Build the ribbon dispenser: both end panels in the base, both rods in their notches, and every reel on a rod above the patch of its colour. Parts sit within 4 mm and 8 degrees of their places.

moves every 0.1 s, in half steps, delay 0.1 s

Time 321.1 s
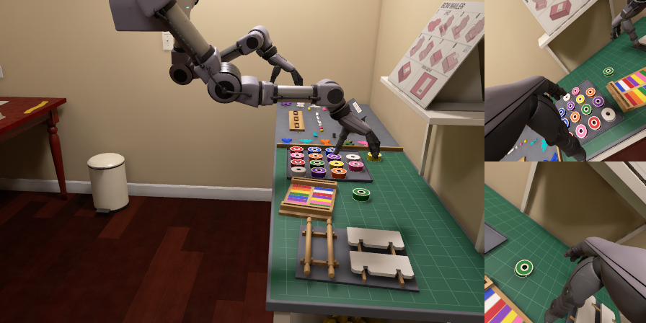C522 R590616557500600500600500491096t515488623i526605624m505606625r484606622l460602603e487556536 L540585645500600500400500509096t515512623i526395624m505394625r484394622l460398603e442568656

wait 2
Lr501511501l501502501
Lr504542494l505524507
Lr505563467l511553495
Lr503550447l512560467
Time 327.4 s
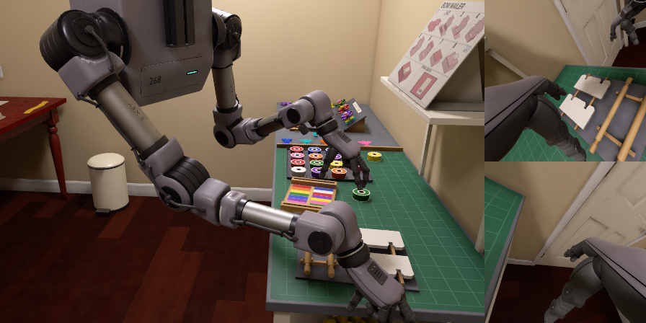C522 R568651411500600500581500442096t515488623i526605624m505606625r489540566l473538560e468591445 L569620512500600500419500558096t515512623i526395624m505394625r489460566l473462560e490603572

hold
hold
R502502496498502498500
R500504486495504494500
R501504474491506489500
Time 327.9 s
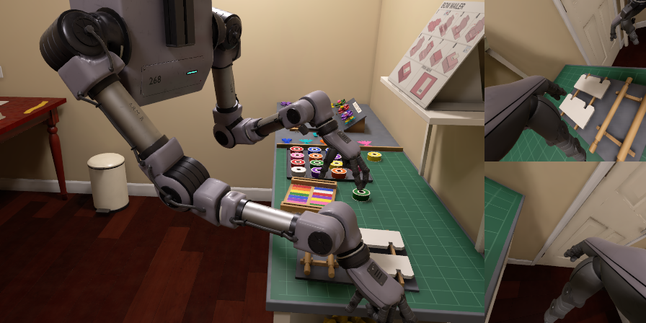C522 R568651411500600499581499441096t515488623i526605624m505606625r489540566l473538560e468591445 L569620512500600500419500558096t515512623i526395624m505394625r489460566l473462560e490603572

R501504458484510482500
R500502448477510474500
R499500442474510469500
R497494442472506463500
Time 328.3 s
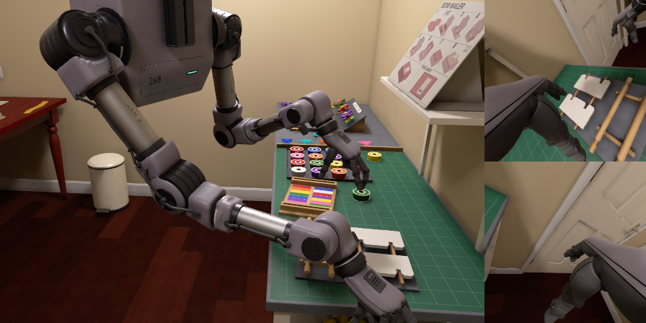C522 R568652404510599491577487438096t515488623i526605624m505606625r489540566l473538560e465593444 L569620512500600500419500558096t515512623i526395624m505394625r489460566l473462560e490603572

R496486446469502457500
R493480455468496453500
R493472471468488451500
R491462489470478451500
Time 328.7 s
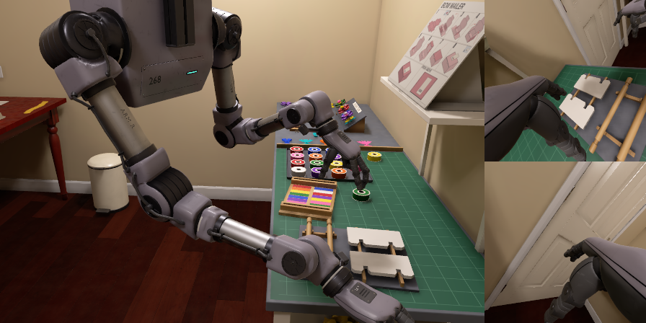C522 R569648391539587469566450443096t515488623i526605624m505606625r489540566l473538560e458597444 L569620512500600500419500558096t515512623i526395624m505394625r489460566l473462560e490603572

R489452511470466453500
R488450532473458459500
R483450548476452465500
R479456563481446474500
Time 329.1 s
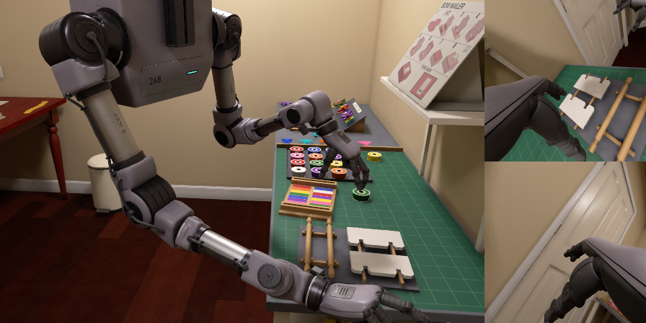C522 R568639392571561465554421470096t515488623i526605624m505606625r489540566l473538560e449601444 L569620512500600500419500558096t515512623i526395624m505394625r489460566l473462560e490603572

R474470569484444484500
R470484570487446493500
R467498562490454499500
R468506550493462505500
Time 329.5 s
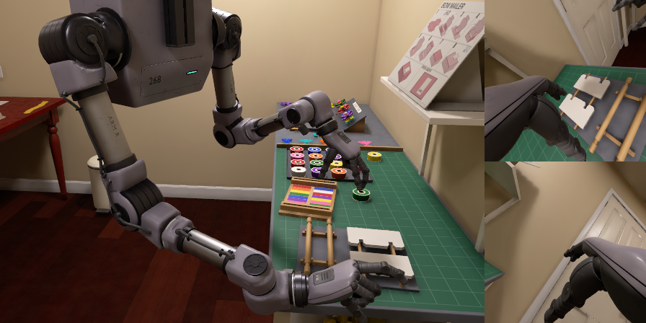C522 R563632407587549489549413500096t515488623i526605624m505606625r489540566l473538560e442604446 L569620512500600500419500558096t515512623i526395624m505394625r489460566l473462560e490603572

R472508537497470506500
R482506522499480506500
R491504511
hold
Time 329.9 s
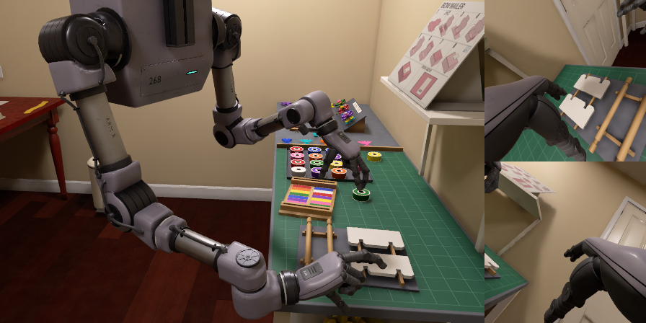C522 R557633416585552507551415514096t515488623i526605624m505606625r489540566l473538560e439605446 L569620512500600500419500558096t515512623i526395624m505394625r489460566l473462560e490603572

hold
hold
hold
R488484499494494505500t500502501i500499501m500498500 L508506497500510500500t500498501i500501501m500502500
R474466499487490510500t500505501i500495501m500495500 L517512494500520500500t500496501l500500499
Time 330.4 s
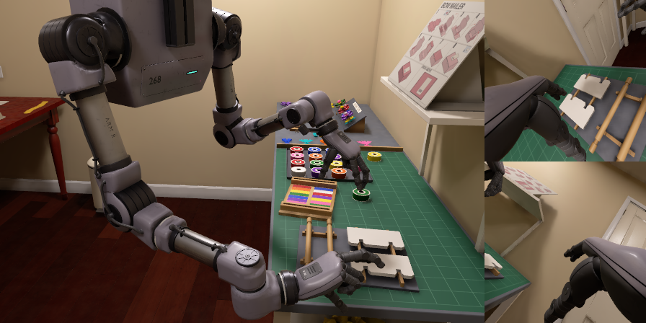C522 R557633416585552508551415515096t515488623i526605624m505606625r489540566l473538560e439605446 L569620512500600500419500558096t515512623i526395624m505394625r489460566l473462560e490603572

R460448499480486514500t500508501i499492501m500492500 L527518491500528500500t500489503i500505502m500506501r500500498l500500498
R455442497478484517500t500509501i499491500m500490500 L531522488500534500500t500499500i500501500m500501500r500500499l500500499
R451438494476482519500t500510500i500495498m500489500 L533524486500536500500t500503500i500499500l500500501
R449436494476482521500t500510500i500497498m500489500 L535524486500538500500r500500501l500500501
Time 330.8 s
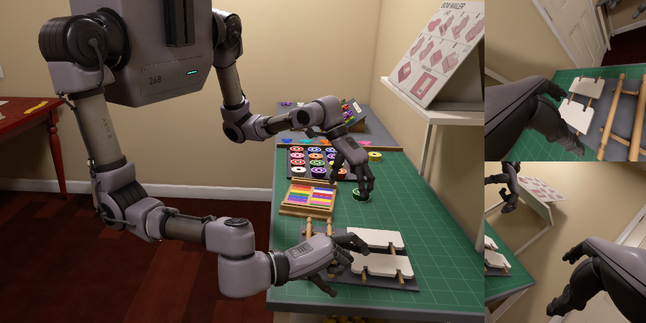C522 R548623416578562508557424532082t515498625i525593627m505596625r489540566l473538560e434606449 L574624510500600500434500575094t515507625i525399626m505397626r489460565l473462559e497600576

R449438496476482519500t500511500i500496499m500489500 L533522488500536500500
R449438498476480519500t500511500i499493500m500489500 L533522488498536500500
R451438498476480519500t500511500i499490500m500489500 L533524486498536500500
R451436496476480519500t500510500i499490500m500489500 L535524486500536500500
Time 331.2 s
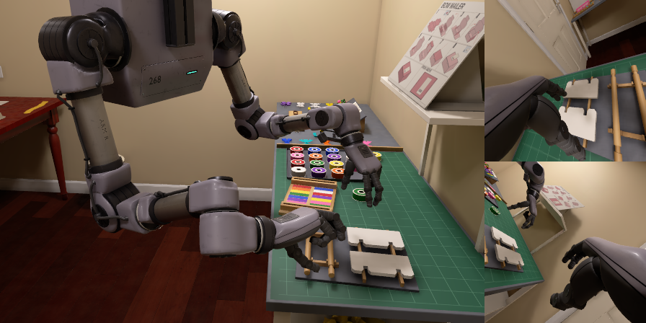C522 R537610415567574506561440552058t515511625i524587625m505582625r489540566l473538560e431606448 L581629507500600500455500589096t515510624i526397625m505396625r489460566l473462559e507597577

R451436496476480519500t500510500i499489500m500489500 L535524488500536498500
R449436496474480521500t500509500i499489500m500495500 L533522488500538500500
R451436498476480521500t500508500i499489500m500495500 L533524488500538500500
R458442499478482519500t500503500i500495500m500496500 L533522486500536500500
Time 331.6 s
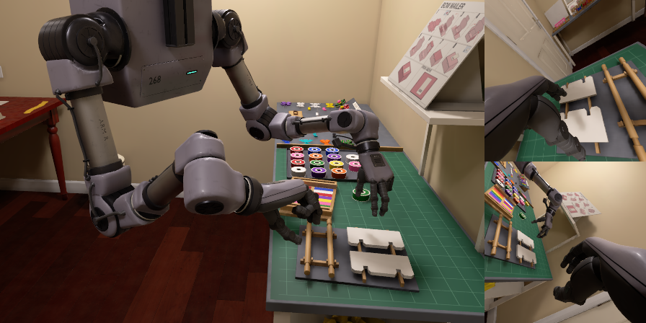C522 R526598414556583499560460569034t515523625i523573625m505571625r489540566l473538560e433605442 L588634505500600500481499598096t515510624i526397625m505396625r489460566l473462559e517596571

R464452498482484514500t500500499i500499500m500499500 L533524486500536500500
R474466501487488510500t500507498i500496499m500496499r500500498l500500499 L533526488500536500500
R486482502495492507500t500501500i500498500m500499500r500500499 L531536488500534498500
R496492500t500502500i500498500m500498500 L527546489500530498500
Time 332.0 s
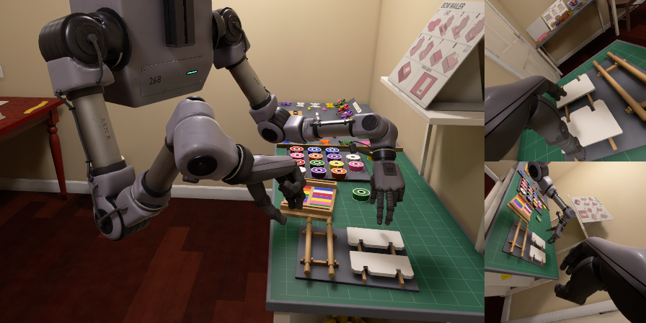C522 R519589413548587494557474578024t515528623i522567625m505567625r489540565l473538559e437604436 L595639502499600500506500600096t515510624i526397625m505396625r489460566l473462559e526595561

Rt501508498i500495499m500495498r500500498l500500498 L515550494500518500500
Rt500499500i500501500m500501500r500500501l500500501 L504546500
Ri500502500l500500501 L498530502
hold
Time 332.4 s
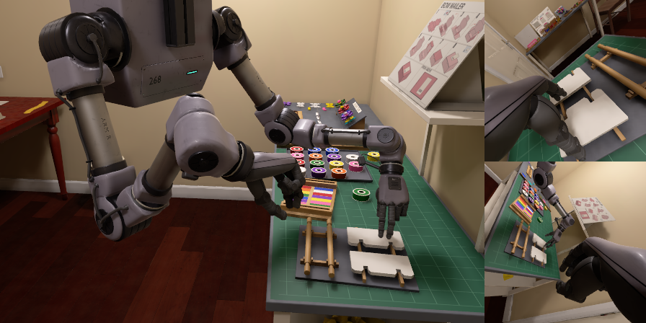C522 R519589413548588495556474579020t516530623i522566625m505565624r489540565l473537559e438603435 L597649501499600500517500599096t515510624i526397625m505396625r489460566l473462559e530593552

L502500500
hold
hold
hold
L500520500
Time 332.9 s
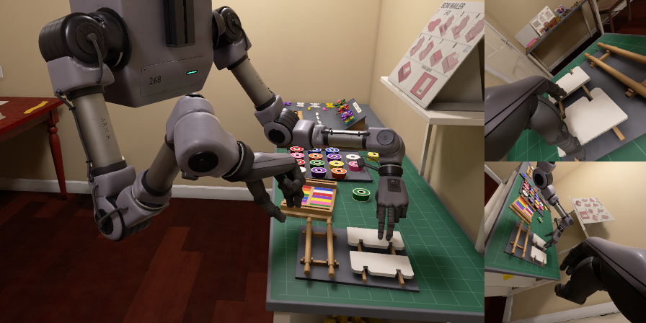C522 R519589413548588495556474579026t515527624i522568625m505567625r489540566l473538560e438603434 L598650501500600500517500599096t515510624i526397625m505396625r489460566l473462559e530593552

L502540500t500496501i500502501m500502500
L500548500t500493501i499506500m500505500
L500542500t500490500i499509500m500508500
L500526500t500490500i499510500m500510500
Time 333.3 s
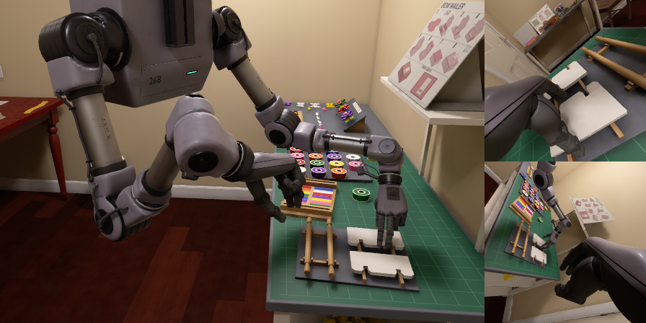C522 R519589413548588495556474579026t515527624i522568625m505567625r489540566l473538560e438603434 L598656501500600500517500599093t515506625i525400626m505398625r489460566l473462559e530593549

Lt500501500i500499500m500501500
L502500500500500498500t500494502i500501501m500501500r500500499l500500499
Lt501484502i500505501m500505500r500500497l500500497
Lt501478501i499509501m500509500
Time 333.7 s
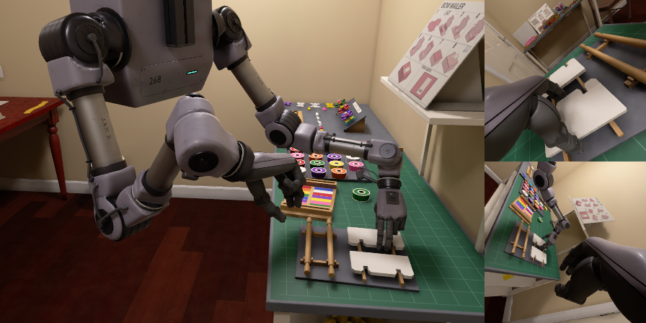C522 R519589413548588495556474579026t515527624i522568625m505567625r489540566l473538560e438603434 L598659501500600500517500599084t515502625i525404626m505404625r489460566l473462559e531593548

Lt500481501i499510501m500510500r500500497l500500497
Lt500481500i499512501m500512500r500500497l500500498
Lt501481500l500500498
L500496500i499511501r500500497l500500498
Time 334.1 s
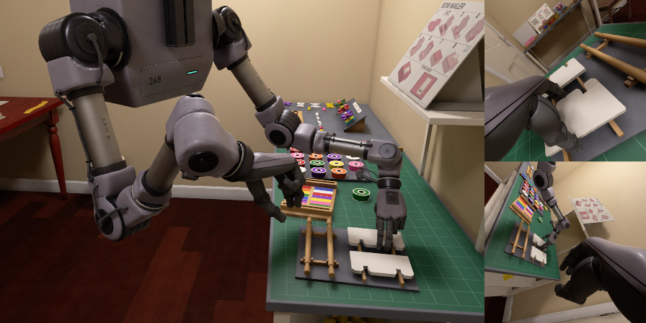C522 R519589413548588495556474579026t515527624i522568625m505567625r489540566l473538560e438603434 L598659501500600500517500599080t514499625i525404626m505404625r489460562l473462556e530593548

L500472500t502480500l500499498
L498444496498502500500r500499497l500499498
L485428478490504503500
L469426455483506508500
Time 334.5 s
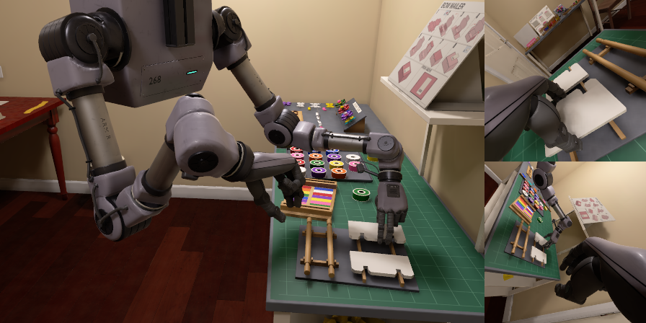C522 R519589413548588495556474579026t515527624i522568625m505567625r489540566l473538560e438603434 L597652500501600499518501598080t515500625i525405626m505405625r488459558l473462553e530594550

L454438433473508513500m500510500r500499498l500499499
L447454422468510516500
L442462416466510516500
L442464416465510514500r500499500l500499499
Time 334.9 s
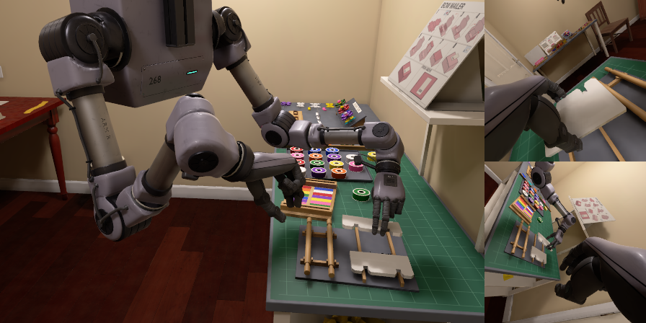C522 R519589413548588495556474579026t515527624i522568625m505567625r489540566l473538560e438603434 L588640485491598480523521595080t515500625i525405626m505405625r488458556l472461552e528595552

L444464416465510514500
L446464418466512516500
L444462416466512516500
L444464416467510514500
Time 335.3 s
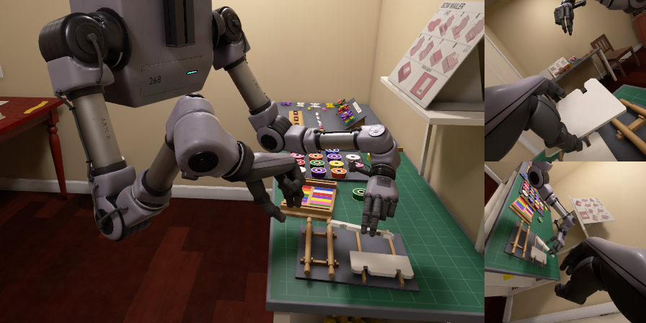C522 R519589413548588495556474579026t515527624i522568625m505567625r489540566l473538560e438603435 L575632467479589459526546585080t515500625i525405626m505405625r488457556l472460551e525597546

L442466414465510514500
L444466416465510514500
L446466418467510514500
L444466416467510514500
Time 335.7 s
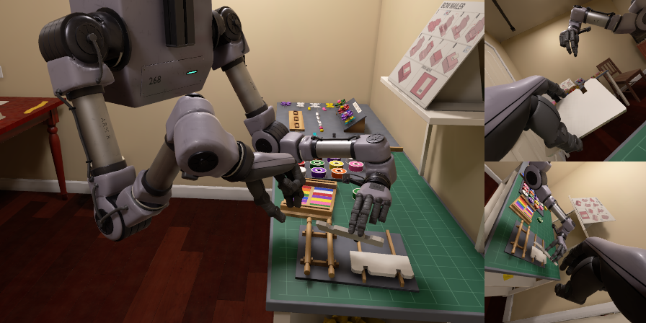C522 R519589413548588495556474579026t515527624i522568625m505567625r489540566l473538560e438603435 L563624449468574441526567570080t515500625i525405626m505405625r488457556l472460551e521599537

L444466414466510516500
L444466414466512516500
L444466414465512514500
L442464412465510514500
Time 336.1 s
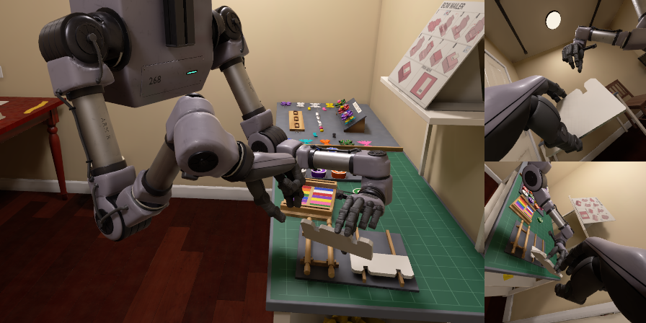C522 R519589413548588495556474579026t515527624i522568625m505567625r489540566l473538560e438603435 L551616431456554429523584549080t515500625i525405626m505405625r488457556l472460551e518598525

L444466414467510514500
L446468420469510514500
L458474434475508511500
L468482453483506508500
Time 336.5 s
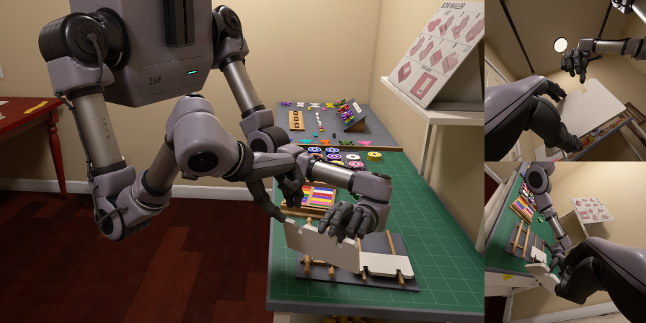C522 R519589413548588495556474579026t515527624i522568625m505567625r489540566l473538560e438603435 L539609414446532422517595527080t515500625i525405626m505405626r488457556l472460551e517593510

L483492476490502503500
L495496493
L500500502500500500500
hold
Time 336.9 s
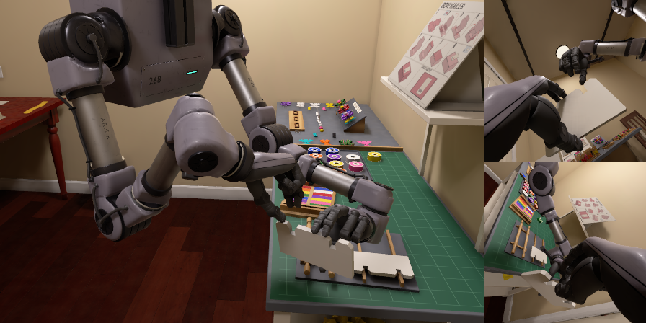C522 R519589413548588495556474579026t515527624i522568625m505567625r489540566l473538560e438603434 L536607409444526421515597521080t515500625i525405626m505405626r488457556l472460551e518590504

R502504500
R510518499498502498500
R518536498 L502500500
R524546497500502498500
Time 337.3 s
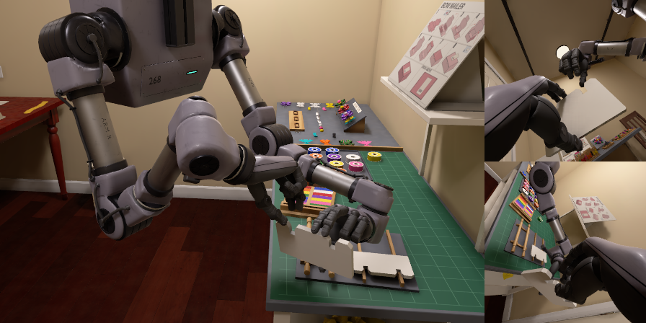C522 R519590413548588494556474578026t515527624i522568625m505567625r489540566l473538560e438603436 L536607409444526421515597521080t515500625i525405626m505405626r488457556l472460551e518590504

R526548495i500499500m500499500
R524542495t500504500i500496500m500495500
R520534498
R512520499i500496500m500495500
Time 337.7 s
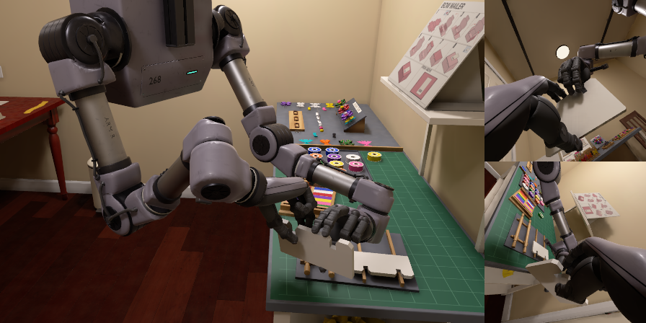C522 R524599412549587494557474578024t515527624i522566625m505566625r489540566l473538560e440604441 L536607409444526421515597521080t515500625i525405626m505405626r488457556l472460551e518589504

Rt500503500i500496500m500495500
Ri500496500m500495500
Rt500502500i500496500m500495500
Rt500503500i500496500m500495500
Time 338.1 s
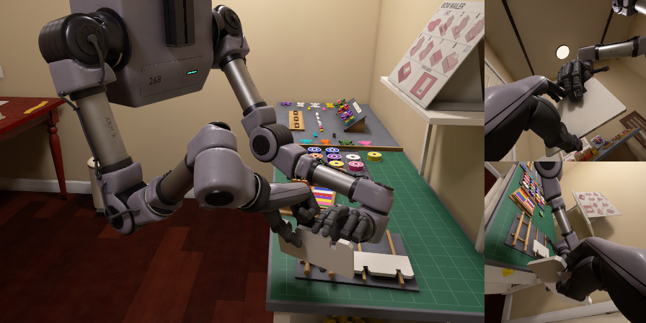C522 R526602412549587494557474578013t515532624i522561625m505559625r489540566l473538560e440604442 L536607409444526421515597521080t515500625i525405626m505405626r488457556l472460551e518589504

Ri500496500m500495500 L500500500
Rt500503500i500496500m500500499
Rt500501500i500495500m500501499
Rt500498500i500495500 Lt502485501i500507501m500508500
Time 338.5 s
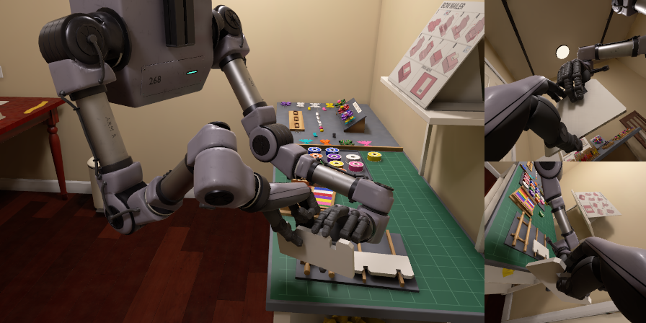C522 R526602412549587494557474578007t515534624i521556625m505557626r489540566l473538560e440604442 L536607409444526421515597521080t515500625i525405626m505405625r488457556l472460551e518589504

Rt500507498i500496498m500494498r500500499 Lt501495500i500502500m500503500
Rt502524491i499490495m500487495r500500497l500500498 Lt500501500i500499500m500499500
Rt505538481i499484491m500482490
Rt506539478i498481490m500481489r500500497l500500497 Lt499500500i500499500m500499500
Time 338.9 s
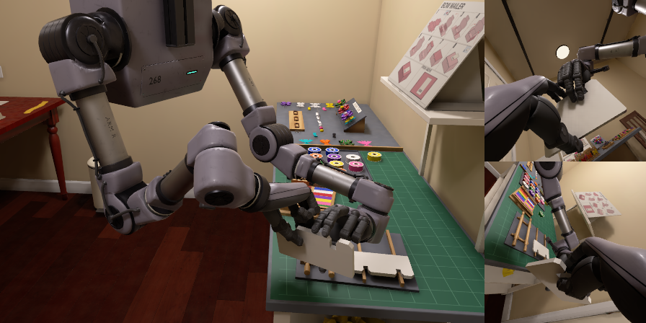C522 R526602412549587494557474578004t515536624i521554625m505555625r489540564l473538559e440604442 L536607409444526421515597521083t515502625i525404626m505404625r488457556l472460551e518589504

Rt506538479i498480490m500481489r500500497 Lt499500500i500499500m500499500
Rl500500498 Lt500501500i500498500m500497500
Rr500500497l500500498 Lm500498500
Ri498479490l500500498 Lt500501501
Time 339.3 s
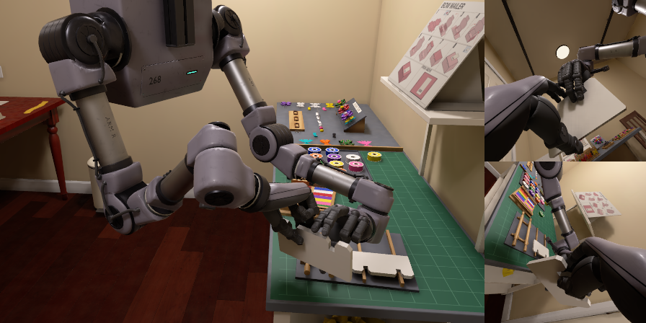C522 R526602412549587494557474578002t515537623i521555625m505555625r489540561l473538556e440604442 L536607409444526421515597521087t515503624i525402626m505402626r488457556l472460551e518589504

Rm500480488r500501497l500500498 Li500501500
L502500504t500501500i500500501m500498500r500501501l500501501
Rr500501498l500501498 L517494522t500505499i500495500m500495500r500501505l500501504
L534488546502500500500m500495500r500501505l501502505
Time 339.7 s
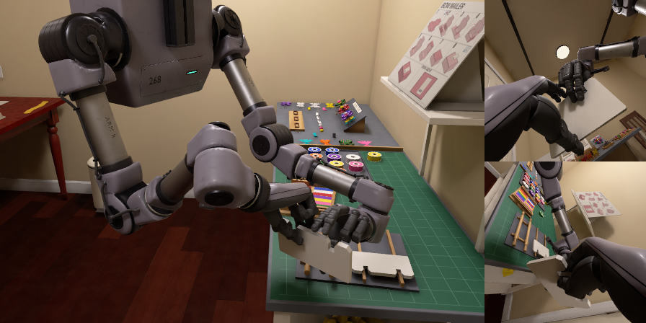C522 R526602412549587494557474578002t515537623i521555625m505554625r488541558l473538554e440604442 L536607409444526421515597521088t515504625i525402626m505401626r488458556l472460551e518589504

R500500502 L550494567511496495500t500505499i500497499r500501506l500502505
Rr500501499l500501499 L557506572521494492500r500501505l500501504
L554518564527492489500i500497499r500501504l500500503
L553526556533490486500l500500502
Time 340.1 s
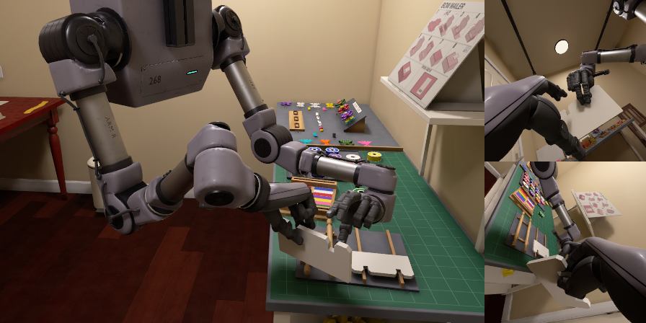C522 R526602412549587494557474578002t515537623i521555625m505554625r488542556l473539552e440604442 L547607423447536423519593531096t514510624i525399626m505396626r489459564l473462558e519594514

L548532551535488486500
L548532549535488486500
L548534549537488486500
L548532549536488484500
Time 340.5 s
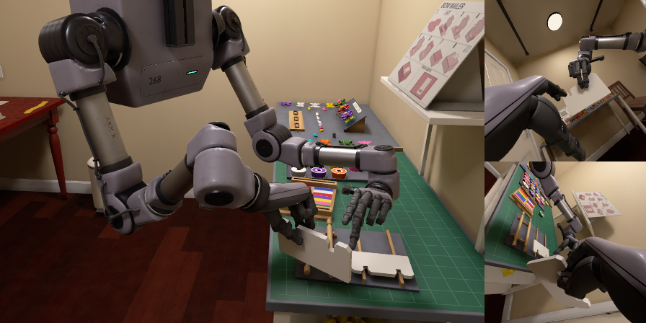C522 R526602412549587494557474578002t515537623i521555625m505554625r488542556l472539552e440604442 L556613432457556429523583551096t514510624i526398625m505396626r489460566l473462559e521596524

L546534549534490484500
L546534549534490484500
L548534547535488486500
L548532547537488486500
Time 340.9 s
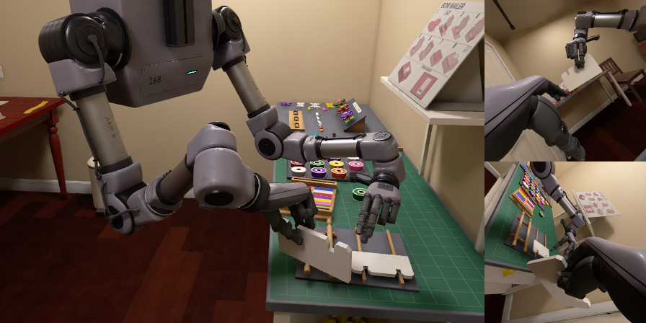C522 R526602412549587494557474578002t515537623i521555625m505554625r488542556l472539552e440604442 L568622444471579446527561574096t514510624i526398625m505396626r489460566l473462559e523597529

L546534547537490486500
L548534547536490484500
L548534547534488484500
L548534547536488484500
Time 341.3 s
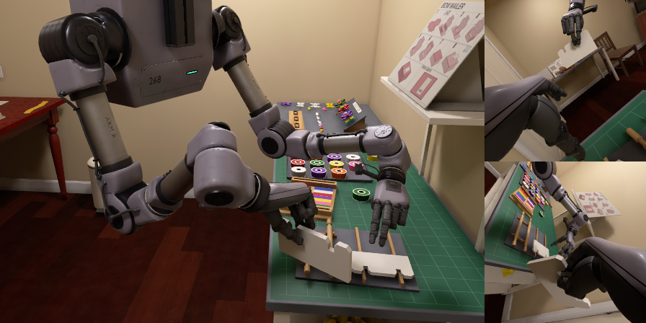C522 R526602412549587494557474578002t515537623i521555625m505554625r488542556l472539552e440604442 L578630455483592466525538589096t514510624i526398625m505396626r489460566l473462559e525596531

L548536547536490484500
Rt505536480r500501500l500501499 L545538543534490484500
L545546543535490486500
L536554536529490489500
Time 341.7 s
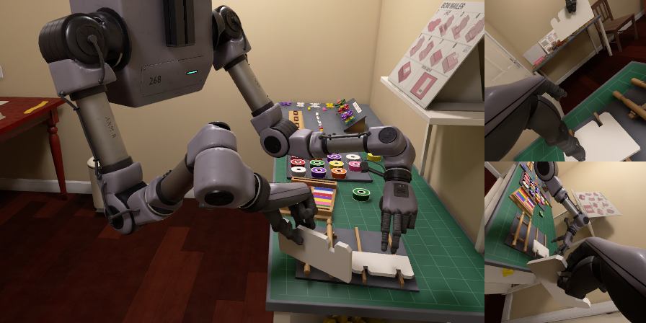C522 R526602412549587494557474578002t515537623i521555625m505554625r488543556l472540551e440604442 L588637465495599489521512597096t514510624i526398625m505396626r489460566l473462559e526595529

L523558524519494492500
L509552509
L500534500
hold
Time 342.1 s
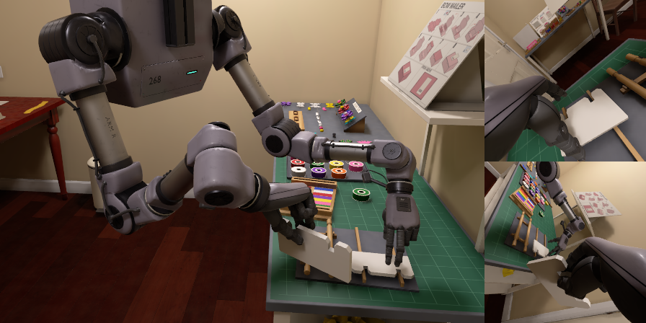C522 R526602412549587494557474578002t515537623i521555625m505554625r488543556l472540551e440604442 L592648470500600500517500598096t514510624i526398625m505396626r489460566l473462559e527593526

hold
hold
L500520500
L500540500t501496501i500500499m500501500
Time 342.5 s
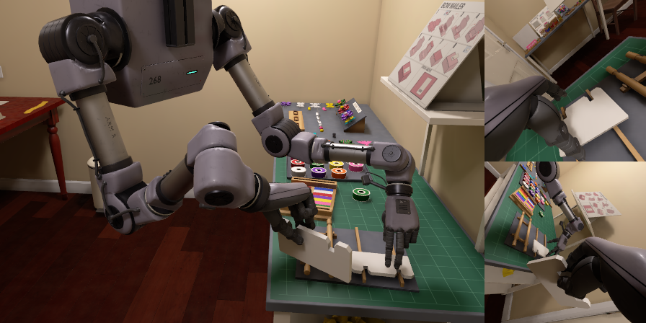C522 R526602412549587494557474578002t515537623i521555625m505554625r488543556l472540551e440604442 L592649470500600500517500598096t514510624i526398625m505396626r489460566l473462559e527593526

L500550500t501492501i500503500m500505500
L500542500t500490501i499506500m500508500
L500526500t500490500i499507499m500510500
Rm500479487 Lt500497500i500503499m500510500
